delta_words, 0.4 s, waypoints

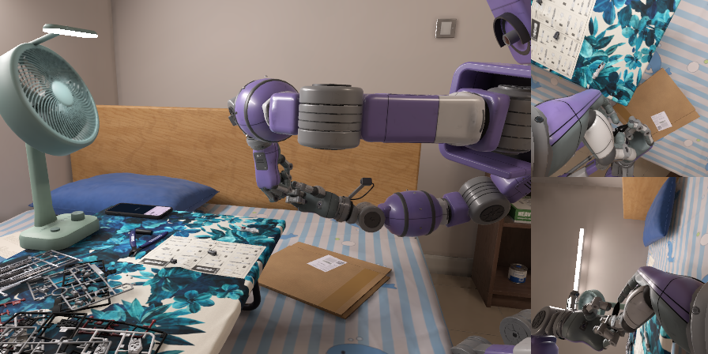R 60 254 973, -68 -48 -56, -69 16 71, 15, tips 15 26 125, 15 69 125, 6 44 69, -10 41 61. L 58 252 968, 66 47 58, 23 -87 44, 10, tips 18 -30 106, 18 -65 108, 7 -44 73, -10 -40 65. Camera 563, 0 24 97, 100 -1 0

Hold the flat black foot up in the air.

R close 14t501510497i501490498m500500497r500501497 L left 9 up 6 near 8 tipaway 0 open 1t500500500i500500500m500500501r500500500
